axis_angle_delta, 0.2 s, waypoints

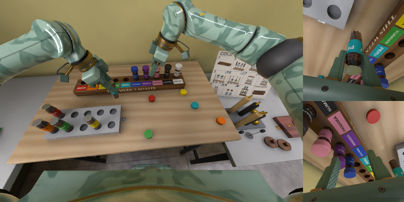R 544 -8 147, 7 34 -94, -98 19 -1, 53. L 455 166 130, 9 -33 -94, 96 26 0, 29. Base. Head 0 56. Camera 162 0 452, 56 0 -83, 0 -100 0

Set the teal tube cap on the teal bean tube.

right position: -2.4 -4.8 -1.4; rotation: -0.18 0.82 -0.55 0.7
left position: 3.8 -0.6 0.3; rotation: 0.16 -0.93 -0.32 0.5; gripper: 2.1
base: 0.0 0.0 0.0
head: -1.0 -0.2
